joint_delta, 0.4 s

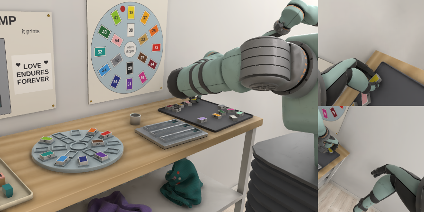R joints 84 91 -51 124 -130 91 -148, 506 -269 1009, 0 0 -100, 100 0 0, 81, tips 13 -10 103, 18 89 104, 3 90 105. L joints 79 19 -57 77 58 -98 98, 627 -30 822, 4 0 -100, -100 -2 -4, 14, tips 13 -27 104, 18 -53 105, 4 -53 105. Torso joints 166. Base. Camera -345 805 1199, 79 -53 -31, -55 -84 5

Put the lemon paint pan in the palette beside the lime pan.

L514517529535544428532486t501484494i499511496m500506498 B500500500
